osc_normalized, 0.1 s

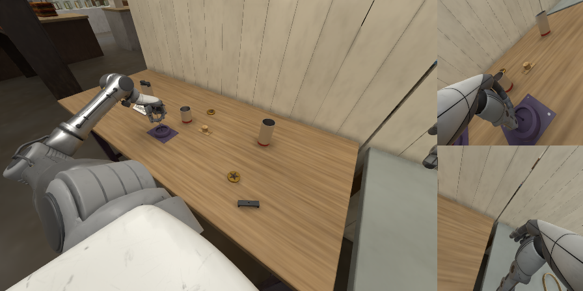R 557 -41 333, 0 0 -100, 100 -8 0, 104, tips 9 -10 133, 25 112 135, 7 113 135, -11 113 131. L 314 739 79, 3 -2 -100, -99 10 -3, 0, tips 18 -43 122, 20 -57 123, 7 -49 68, -11 -46 60. Base. Camera 106 62 546, 47 54 -70, 75 -66 0

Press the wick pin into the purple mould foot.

[0.000, 0.000, 0.000, 0.000, 0.000, 0.000, -1.00, 0.000, 0.000, 0.000, 0.000, 0.000, 0.000, 0.000, 0.000, 0.000, 0.000, 0.000, 0.000, 0.001, -0.001, -0.019, 0.000, 0.000, 0.000, 1.00, 0.000, 0.000, 0.000, 0.000, 0.000, 0.000, 0.000, 0.000, 0.000, 0.000, 0.000, 0.000, 0.000, 0.000, 0.000]
